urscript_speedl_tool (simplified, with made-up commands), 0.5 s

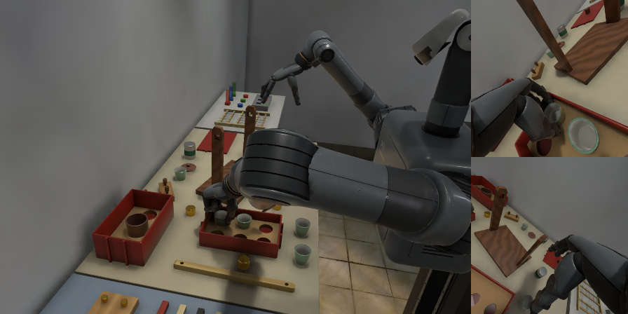R 172 367 1149, 0 100 0, -98 0 18, 96, tips 17 -13 122, 29 106 124, 6 107 125, -18 107 121. L -20 594 782, 0 100 1, 75 1 -66, 24, tips 16 -18 124, 26 -73 125, 6 -45 64, -14 -42 56. Base. Camera 636, 2 46 89, 100 -4 0

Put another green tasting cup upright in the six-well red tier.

right: speedl(in_tool([0.000, 0.000, 0.000, 0.00, 0.00, 0.00]), a=5)
right: rq_move(0)
right: set_thumb([0.000, 0.000, 0.000])
right: set_index([0.000, 0.000, 0.000])
right: set_middle([0.000, 0.000, 0.000])
right: set_ring([0.000, 0.000, 0.000])
left: speedl(in_tool([-0.001, 0.002, -0.036, 0.00, 0.00, 0.00]), a=5)
left: rq_move(176)
left: set_thumb([0.000, 0.004, 0.000])
left: set_index([0.000, -0.007, 0.000])
left: set_middle([0.000, 0.000, 0.000])
left: set_ring([0.000, 0.000, 0.000])
set_base([0.000, 0.000, 0.000])
